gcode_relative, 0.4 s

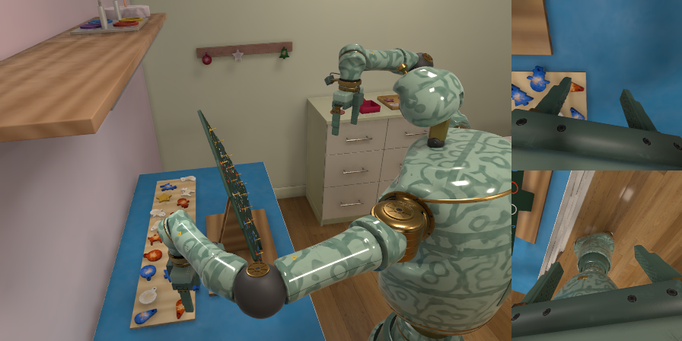R 398 -154 400, 1 2 -100, -4 -100 -2, 110. L 479 479 133, -4 -1 -100, -58 81 1, 76. Base. Camera -84 862 862, 57 -66 -49, -77 -63 -4

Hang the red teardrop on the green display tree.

T2 G91 G1 X-0.4 Y-0.1 Z0.2
M100 (base) -11.5 35.0 -9.6
